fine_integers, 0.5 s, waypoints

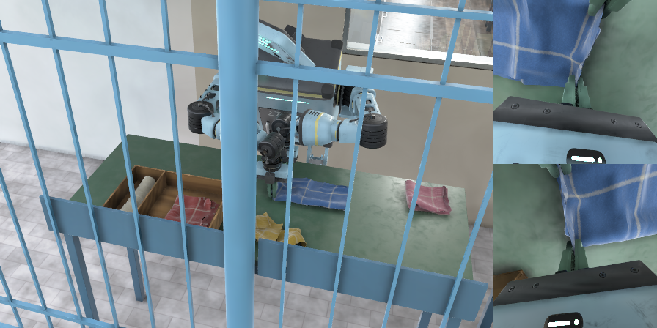R 510 24 21, -4 4 -100, 0 100 4, 3. L 399 32 22, 11 3 -99, 0 -100 -3, 2. Base. Camera 1933 330 1170, -79 -22 -58, -27 96 0
51041,2448,2094,39,-31014,-546,331,39896,3158,2229,-31087,52,-1656,238,0,0,0

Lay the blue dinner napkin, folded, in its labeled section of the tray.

51047,3073,5728,37,-31011,-547,0,39882,3750,5823,-31083,41,-1656,0,-2,-14,-4
